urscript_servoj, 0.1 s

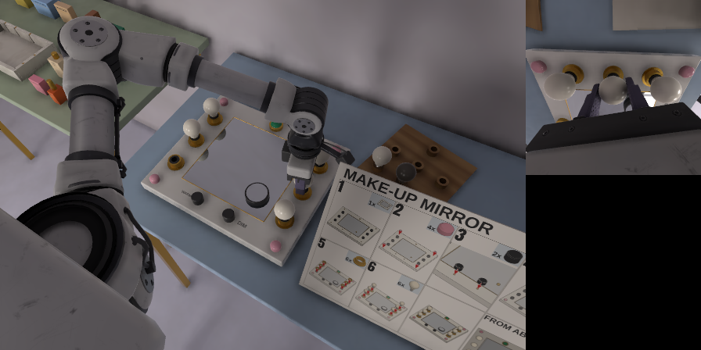R joints -48 102 103 122 86 72 4, 644 -74 88, 0 0 -100, -97 -26 0, 43. Torso joints 668. Base. Camera 239 -264 787, 44 33 -83, 52 -85 -6
servoj([-0.8429, 1.7884, 1.7987, 2.1264, 1.5030, 1.2644, 0.0626])
rq_move(154)
set_torso([0.668])
set_base([0.000, 0.000, 0.0000])

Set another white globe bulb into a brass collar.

servoj([-0.8404, 1.7890, 1.7992, 2.1260, 1.5027, 1.2637, 0.0549])
rq_move(163)
set_base([0.000, 0.000, 0.0001])
